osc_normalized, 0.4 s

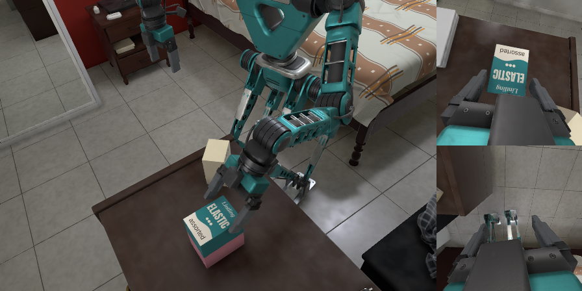R 430 -150 211, 0 0 -100, 0 -100 0, 94. L 667 316 128, 62 -16 -77, -24 -97 0, 94. Camera 903 611 749, -44 -52 -73, -69 72 -10

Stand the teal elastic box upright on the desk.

[0.000, 0.000, 0.000, 0.000, 0.000, 0.000, -1.00, 0.156, -0.038, -0.195, 0.000, 0.000, 0.000, -1.00]
